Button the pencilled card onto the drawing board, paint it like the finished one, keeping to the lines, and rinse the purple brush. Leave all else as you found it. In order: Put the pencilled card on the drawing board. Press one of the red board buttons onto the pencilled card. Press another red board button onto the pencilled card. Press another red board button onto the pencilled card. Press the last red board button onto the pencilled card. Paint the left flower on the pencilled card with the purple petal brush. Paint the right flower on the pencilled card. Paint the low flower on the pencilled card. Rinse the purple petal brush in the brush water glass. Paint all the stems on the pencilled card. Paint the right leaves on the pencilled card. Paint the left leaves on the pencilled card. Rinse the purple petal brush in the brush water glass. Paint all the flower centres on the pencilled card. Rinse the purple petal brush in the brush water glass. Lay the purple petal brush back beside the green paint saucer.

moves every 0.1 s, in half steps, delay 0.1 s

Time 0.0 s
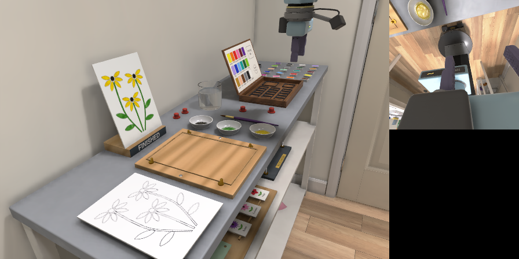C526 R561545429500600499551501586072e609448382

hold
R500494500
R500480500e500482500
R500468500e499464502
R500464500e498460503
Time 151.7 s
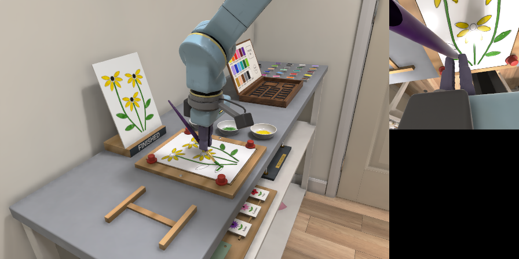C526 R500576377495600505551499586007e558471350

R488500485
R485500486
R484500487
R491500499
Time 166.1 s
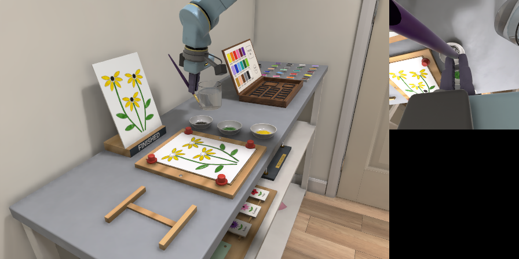C526 R493569442490599509552497585007e561478399

R495552490
R498534499
R496518502
R495506504
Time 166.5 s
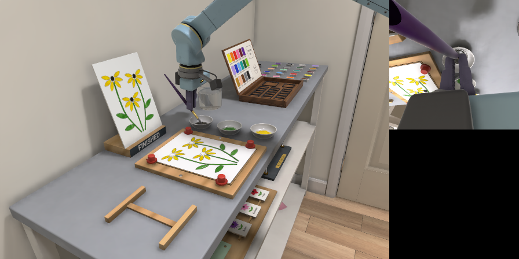C526 R492579440494600505551499586007e556488401

R495492504
R496480500
R494464487
R490456467
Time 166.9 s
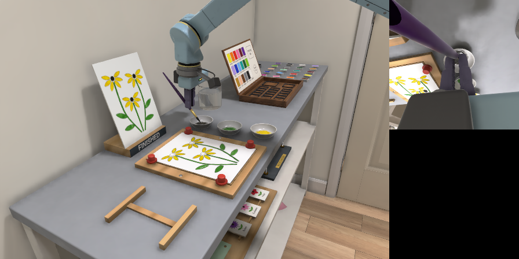C526 R490575439494600505551499586007e556487400

R479464436
R467482412
R458494396
R454500394
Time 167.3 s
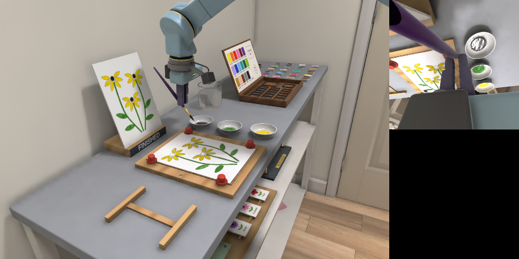C526 R484570422494600505551499586007e554483389

R454506391
R457510398
R464512412
R473514435
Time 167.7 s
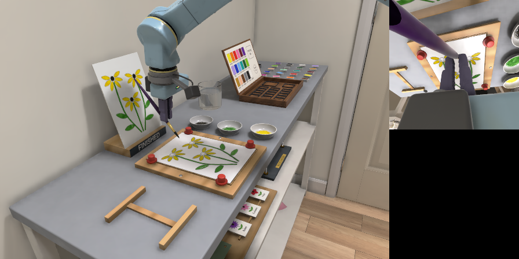C526 R476571402495600505551498586007e550485379

R481514459
R491512477
hold
R499500497
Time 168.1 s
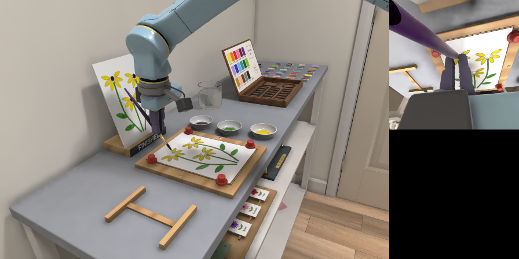C526 R473574394494600505551499586007e547487374

hold
hold
R500504500
R498508499
